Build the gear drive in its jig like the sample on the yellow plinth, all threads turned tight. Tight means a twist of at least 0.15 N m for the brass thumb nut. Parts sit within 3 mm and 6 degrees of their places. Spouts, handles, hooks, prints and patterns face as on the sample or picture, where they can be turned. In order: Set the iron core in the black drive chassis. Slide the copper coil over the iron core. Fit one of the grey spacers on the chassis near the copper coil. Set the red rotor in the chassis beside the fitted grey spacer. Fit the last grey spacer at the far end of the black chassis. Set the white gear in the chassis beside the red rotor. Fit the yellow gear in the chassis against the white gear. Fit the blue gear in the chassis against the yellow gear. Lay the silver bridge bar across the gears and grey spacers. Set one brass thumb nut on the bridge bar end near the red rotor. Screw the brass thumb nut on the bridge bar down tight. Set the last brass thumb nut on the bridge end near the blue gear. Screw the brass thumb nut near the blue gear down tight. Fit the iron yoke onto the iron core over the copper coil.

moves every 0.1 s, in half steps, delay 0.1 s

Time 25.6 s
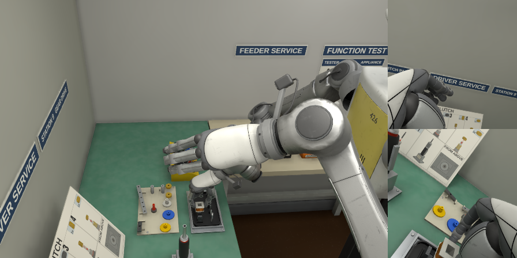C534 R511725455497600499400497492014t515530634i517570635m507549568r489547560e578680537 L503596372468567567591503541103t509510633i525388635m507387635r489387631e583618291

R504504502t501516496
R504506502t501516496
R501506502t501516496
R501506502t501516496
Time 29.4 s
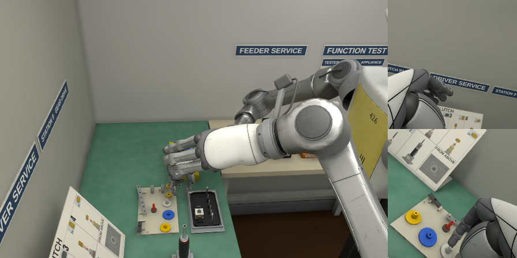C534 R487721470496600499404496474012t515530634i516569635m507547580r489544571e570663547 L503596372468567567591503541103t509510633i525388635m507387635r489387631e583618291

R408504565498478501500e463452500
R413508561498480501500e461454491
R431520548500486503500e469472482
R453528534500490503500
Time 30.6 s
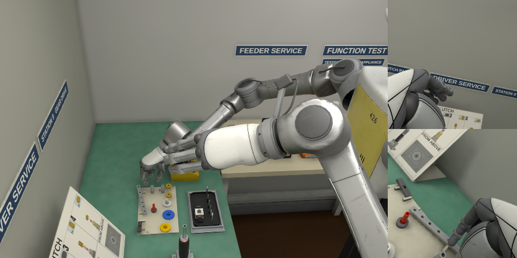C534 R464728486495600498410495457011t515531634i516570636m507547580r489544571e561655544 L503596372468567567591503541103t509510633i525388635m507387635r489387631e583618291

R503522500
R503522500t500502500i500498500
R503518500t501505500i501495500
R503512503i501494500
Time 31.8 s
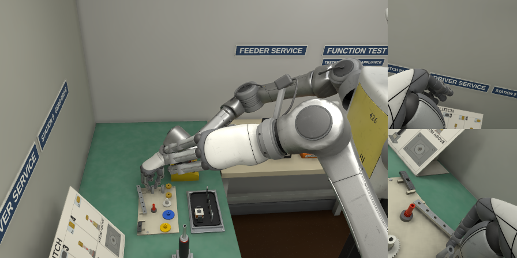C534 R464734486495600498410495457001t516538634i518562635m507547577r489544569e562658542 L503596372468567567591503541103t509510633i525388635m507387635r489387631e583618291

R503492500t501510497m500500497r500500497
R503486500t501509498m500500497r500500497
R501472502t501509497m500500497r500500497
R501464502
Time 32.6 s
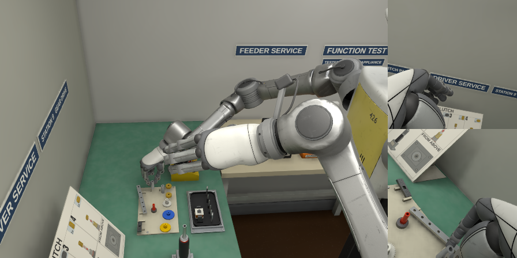C534 R464727486495600498410495457001t516537634i518562636m507547570r489545562e562655544 L503596372468567567591503541103t509510633i525388635m507387635r489387631e583618291

Rt501510498m500501498r500501499
Rt501510497
R501496502
R501484502t501510497r499501499
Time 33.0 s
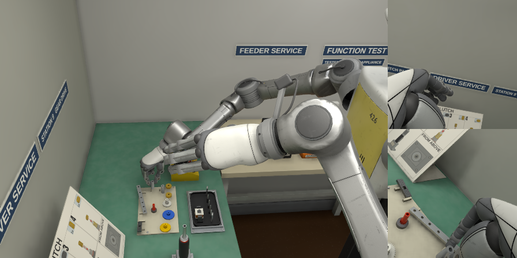C534 R464727486495600498410495457001t516538635i518562636m507548568r489546561e561655544 L503596372468567567591503541103t509510633i525388635m507387635r489387631e583618291

R504470499
R522450489500504500500
R543440477500508500500
R570454459500512500500e521506522
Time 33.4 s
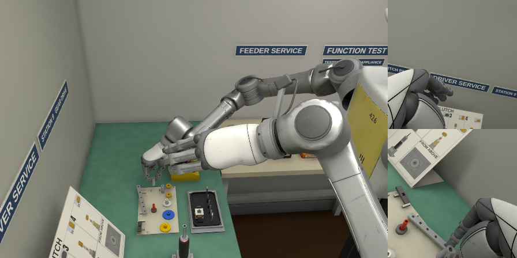C534 R468718483495600498409495459001t516538635i518562636m507548568r488546560e563653548 L503596372468567567591503541103t509510633i525388635m507387635r489387631e583618291

R587476448500514500500
R596492440499514498500
R596498440499516498500
R597500439500516497500
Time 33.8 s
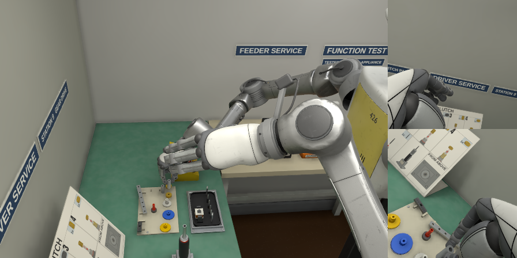C534 R486715472494600498405494469001t516538635i518562636m507548568r488546560e569660550 L503596372468567567591503541103t509510633i525388635m507387635r489387631e583618291

R597500439500516497500e516544476
R599500437502516499500e514546470
R599502437502516499500e513548463
R597502439500516497500e512550456
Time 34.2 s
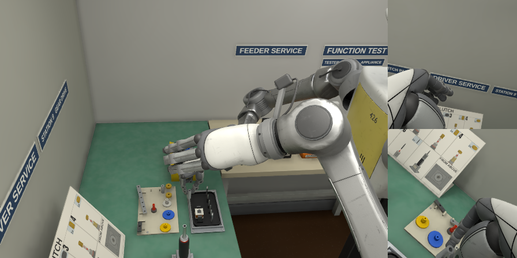C534 R508715458495600499402495482001t516538635i518562636m507548568r488546560e573670545 L503596372468567567591503541103t509510633i525388635m507387635r489387631e583618291

R591504444499516498500e513550453
R575508455500512500500
R554510468502508499500
R530510483
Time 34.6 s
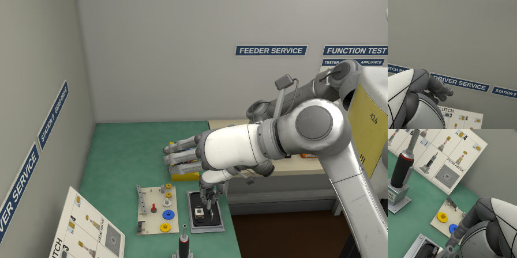C534 R521716449495600499401495490001t516538635i518562636m507548568r488546560e576679537 L503596372468567567591503541103t509510633i525388635m507387635r489387631e583618291

R512510495
hold
R501500502
hold
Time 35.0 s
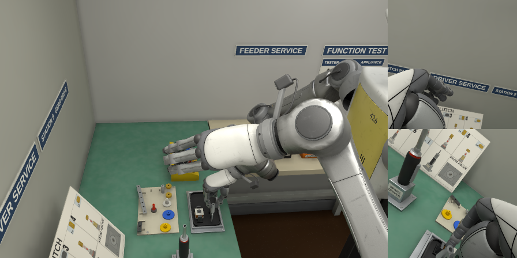C534 R522717449496600500401496490001t516538635i518562636m507548568r488546560e577680536 L503596372468567567591503541103t509510633i525388635m507387635r489387631e583618291

hold
R503500500
hold
R503504503
R503506503
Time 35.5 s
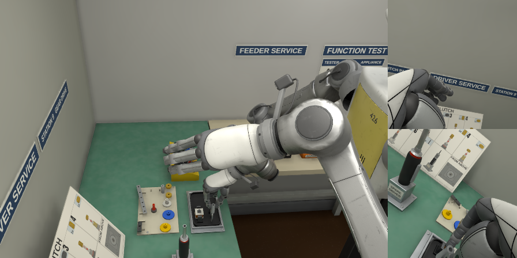C534 R522718448496600500401496490001t516538635i518562636m507548568r488546560e577680536 L503596372468567567591503541103t509510633i525388635m507387635r489387631e583618291

R503506503
R503506500498500501500
R501506502
R501508502
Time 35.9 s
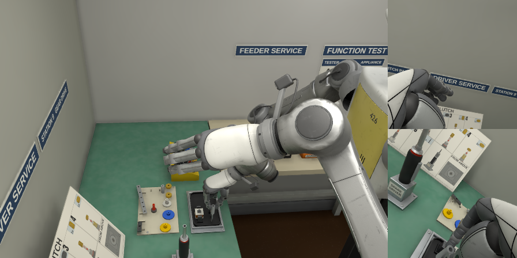C534 R522720448495600499401495490001t516538635i518562636m507548568r488546560e578681536 L503596372468567567591503541103t509510633i525388635m507387635r489387631e583618291

R503510503
R504510502
R501510502
R501508502
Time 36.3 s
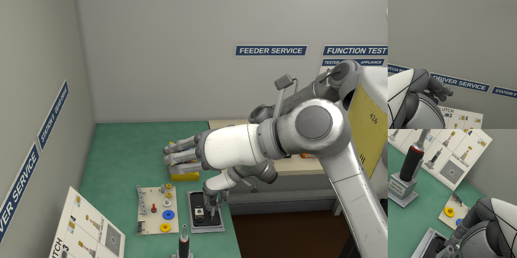C534 R522722449495600499401495490001t516538635i518562636m507548568r488546560e579681536 L503596372468567567591503541103t509510633i525388635m507387635r489387631e583618291

hold
hold
hold
R501512502
R501526502e503502497
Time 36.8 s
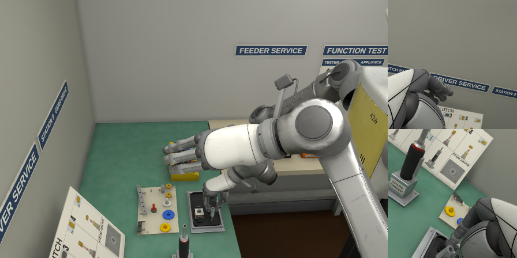C534 R522723449495600499401495490001t516538635i518562636m507548568r488546560e580682535 L503596372468567567591503541103t509510633i525388635m507387635r489387631e583618291

R504538502e506506498
R501540502e510508497
R501532502e509510495
R503520503t501507498i501493498e505506496
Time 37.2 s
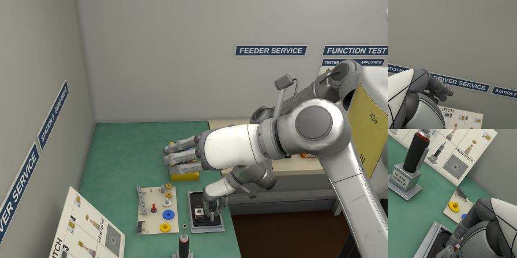C534 R522731448495600499401495490001t516537635i518562636m507548568r488546560e581683535 L503596372468567567591503541103t509510633i525388635m507387635r489387631e583618291

Rt500503499i500498499e502502499
R501502502t500499500i500501500
hold
Rt500499500
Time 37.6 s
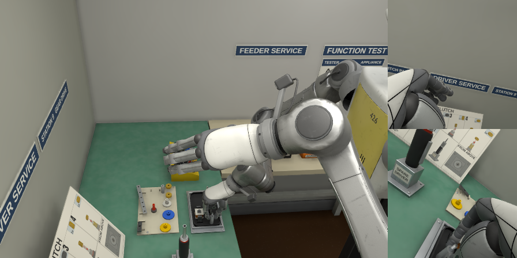C534 R522733448495600499401495490003t516536635i518563636m507548568r488546560e582684535 L503596372468567567591503541103t509510633i525388635m507387635r489387631e583618291

Rt500499500i500501500
Rt500497500i500503500
Rt499494499i499508499m500499503r500499503
Rt500496499i499506499m500500505r500499505
Rt500498500i499503500m500497506r501499506
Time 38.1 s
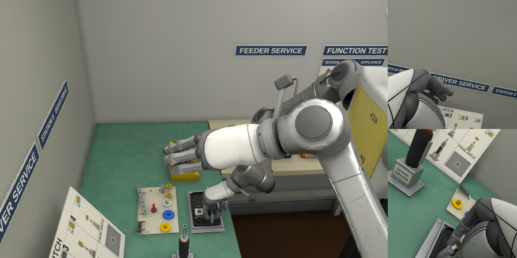C534 R522733448495600499401495490011t515531634i517569635m507548571r488546563e582684535 L503596372468567567591503541103t509510633i525388635m507387635r489387631e583618291

R503496503i499500500m499499507r501499506
R503486503t500501500m499501505r500499505
R500472503t500502500i500498500m499501506r500498505
R484452506m500500502r500499503
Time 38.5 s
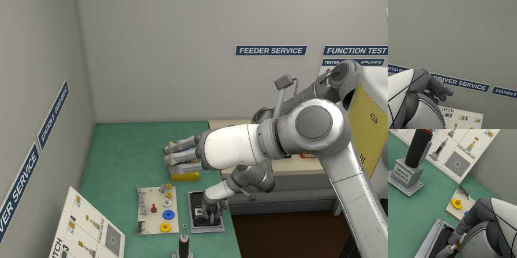C534 R522731449495600499401495490010t515531634i516570635m507547577r489544569e581683535 L503596372468567567591503541103t509510633i525388635m507387635r489387631e583618291

R464440510m500500502
R430454517501500502500e456462503
R406478525e454458502
R391492529m500500501e456460498
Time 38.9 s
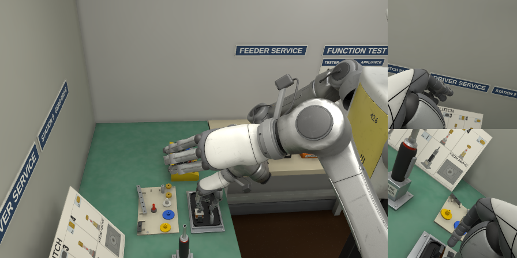C534 R512722451494600500401494490008t516533634i517568636m507547579r489543571e573676536 L503596372468567567591503541103t509510633i525388635m507387635r489387631e583618291

R390496530498500501500e461466494
R390498530e461468488
R391500529498500504500e460470481
R395502528e462472474
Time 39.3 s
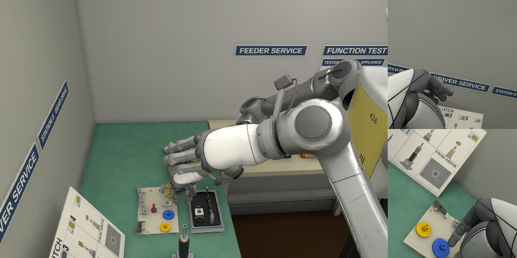C534 R488721457495600500401495490008t516533634i517568636m507547580r489543571e565669534 L503596372468567567591503541103t509510633i525388635m507387635r489387631e583618291

R403510527e466478469
R424520522
R452530514
R478526508
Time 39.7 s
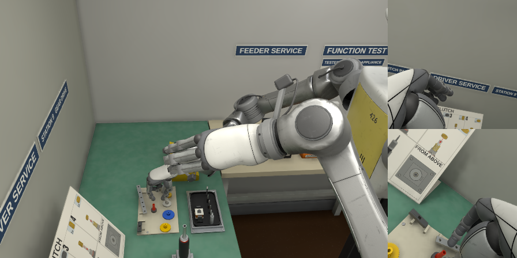C534 R469725462494600499401494490008t516533634i517568636m507547580r489543571e560666528 L503596372468567567591503541103t509510633i525388635m507387635r489387631e583618291

R495516504
R503506503
hold
hold
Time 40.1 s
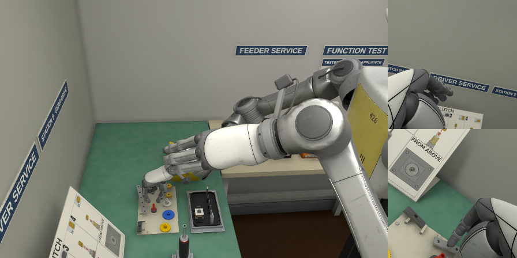C534 R468728462493600499401493490008t516533634i517568636m507547580r489543571e560667527 L503596372468567567591503541103t509510633i525388635m507387635r489387631e583618291

hold
R501506502
R501514502
R504522502
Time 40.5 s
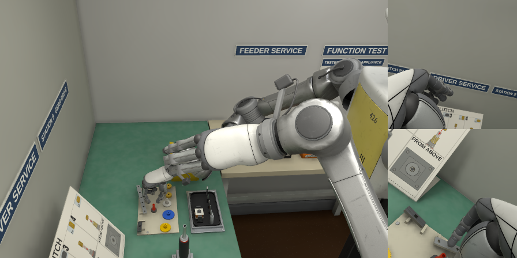C534 R468730462493600499401493490008t516533634i517568636m507547580r489543571e560668527 L503596372468567567591503541103t509510633i525388635m507387635r489387631e583618291

R504524502t500502500i500497500
R503518500t501505500i501494500
R501512502
Rt501505500i501494500
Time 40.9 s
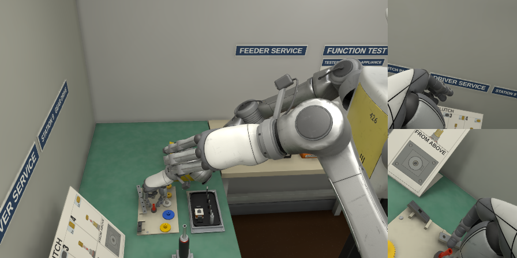C534 R468734462493600499401493490002t516537634i518563636m507547580r489543571e561670525 L503596372468567567591503541103t509510633i525388635m507387635r489387631e583618291

Rt501504500i500494500
Rt501504500i500494500
Rt500503499i500496498
Rt500507497i501492496m500500497r500500498
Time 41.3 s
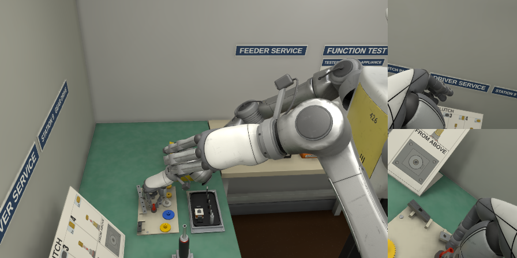C534 R468734462493600499401493490000t516538635i517560637m507547580r489543571e561670525 L503596372468567567591503541103t509510633i525388635m507387635r489387631e583618291

Rt501509497i502491496r500500497
Rt501510497m500500496r500500497
Rt501510497m500500497r500500497
R501492502t500509497m500500497r500500497
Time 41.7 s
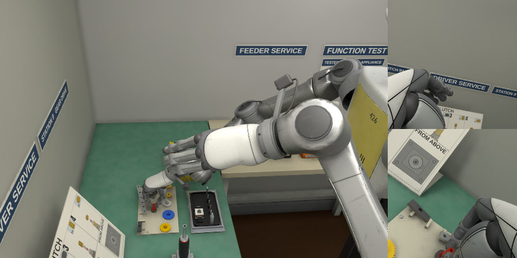C534 R468734462493600499401493490000t517539634i518560636m507547576r489544568e561670525 L503596372468567567591503541103t509510633i525388635m507387635r489387631e583618291

R501486502t500509497i501491497m500500497r500500497
R503472503t500508498m500500497r500501497
R504464502t500508498m500500497r500501497
R501470502t500508498m500500497r500501497
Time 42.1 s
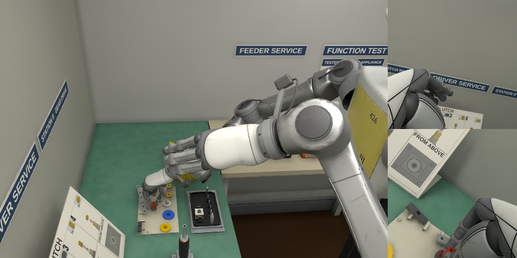C534 R468729462493600499401493490000t517539634i518559636m507547572r489544564e561668527 L503596372468567567591503541103t509510633i525388635m507387635r489387631e583618291

R503482500t500509497m500500497r500501497
Rt500509497m500500497
Rt500509497m500501498r500501498
Rt500509497m500501498r500501499
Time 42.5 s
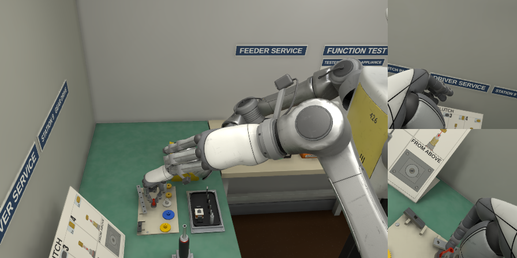C534 R468727462493600499401493490000t517539634i518560636m507548569r489546560e560668527 L503596372468567567591503541103t509510633i525388635m507387635r489387631e583618291

Rt500509497
R501496502t500509497e493492498
R501484502t500509498
R507470502t500509498
R526456499t500509497
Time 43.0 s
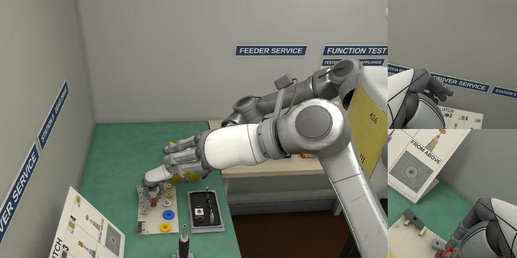C534 R468724462493600499401493490000t517539634i518560636m507548568r489546560e560666528 L503596372468567567591503541103t509510633i525388635m507387635r489387631e583618291

R550448494t500509497
R579458491t500509497
R599478487t500509497e527512532
R611494485502500499500t500509497e532520528
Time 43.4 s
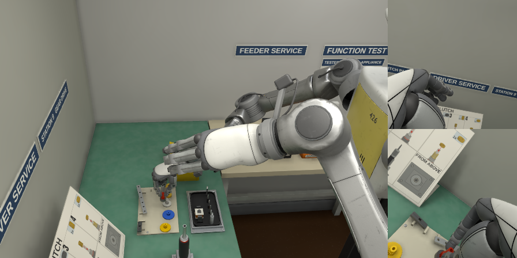C534 R485716459492600499401492490000t517539634i518560636m507548568r489546560e564667536 L503596372468567567591503541103t509510633i525388635m507387635r489387631e583618291

R611498485t500509497e534524521
R609500486t500509497e535528517
R609502486500500497500t500509497e536528512
R608504485t500509498e535528507
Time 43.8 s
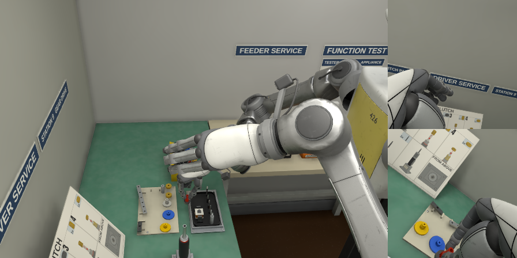C534 R504716457492600500401492490000t517539634i518560636m507548568r489546560e572672540 L503596372468567567591503541103t509510633i525388635m507387635r489387631e583618291

R602508487t500509498
R579514491500500497500t500509497
R555518493t500509497
R527514495t500509497
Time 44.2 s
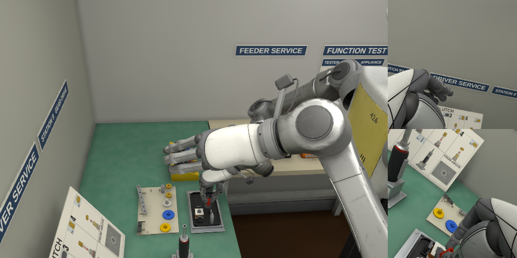C534 R521719454493600500401493490000t517539634i518560636m507548568r489546560e579678541 L503596372468567567591503541103t509510633i525388635m507387635r489387631e583618291

R510510499502500499500t500509497
Rt500509497
Rt499509497
Rt499509497
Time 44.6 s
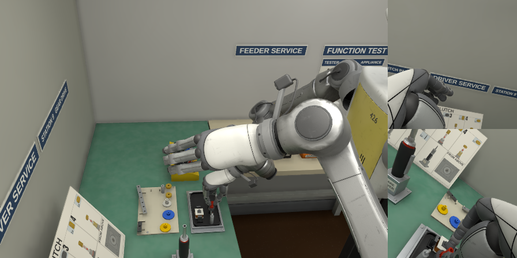C534 R522720454494600500401494490000t517539634i518560636m507548568r489546560e580679540 L503596372468567567591503541103t509510633i525388635m507387635r489387631e583618291

Rt499509497
Rt499509497
R501502502t499509497
R501504502t499509497
R501504502t499509497
R501504502t499509497
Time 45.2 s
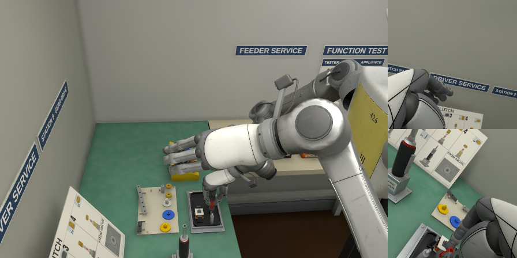C534 R522721454494600500401494490000t517539634i518560636m507548568r489546560e580679540 L503596372468567567591503541103t509510633i525388635m507387635r489387631e583618291

R501506502t499509497
R503506503t499509498
R503506503t499509498
R501506502t499509497
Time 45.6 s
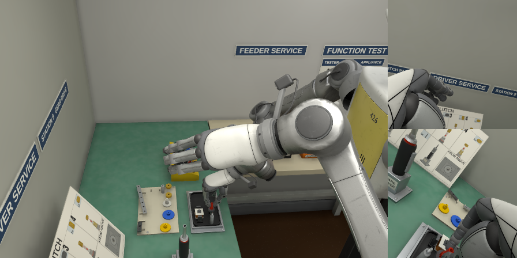C534 R522722454494600500401494490000t517539634i518560636m507548568r489546560e580680540 L503596372468567567591503541103t509510633i525388635m507387635r489387631e583618291

R501506502t499509497
R503506500t499509497
Rt499509497
Rt499509497
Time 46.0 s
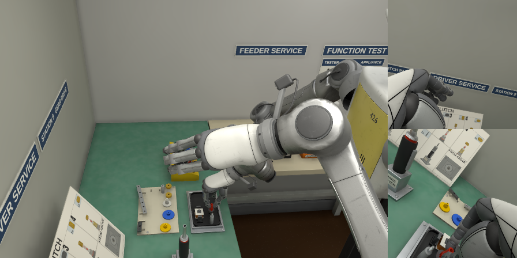C534 R522724454494600500401494490000t517539634i518560636m507548568r489546560e581680540 L503596372468567567591503541103t509510633i525388635m507387635r489387631e583618291

Rt499509497
Rt499509497
R503500503t499509497
R503510503t499509497e497498503
R501520502t499509497
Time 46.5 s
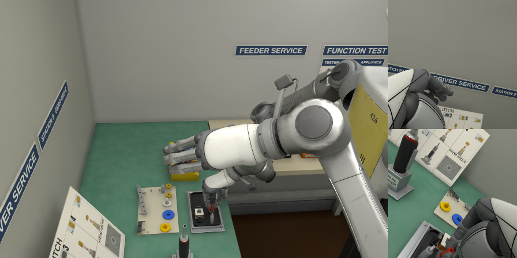C534 R522724454494600500401494490000t517539634i518560636m507548568r489546560e581680540 L503596372468567567591503541103t509510633i525388635m507387635r489387631e583618291

R500530503t499509497
R501536502t499509497
R504530502t499509497
R503518500t499507498i501493498
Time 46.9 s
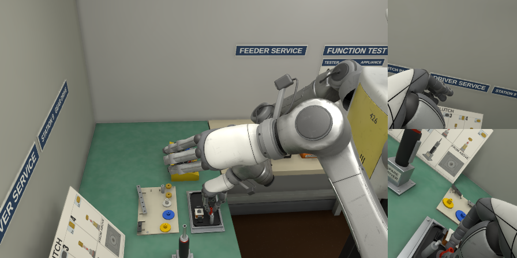C534 R522731454494600500401494490000t517539634i518560636m507548568r489546560e583682539 L503596372468567567591503541103t509510633i525388635m507387635r489387631e583618291

R501508502t499502499i500498499
Rt500499500i500500499
Ri500501500
Rt500499500i500501500
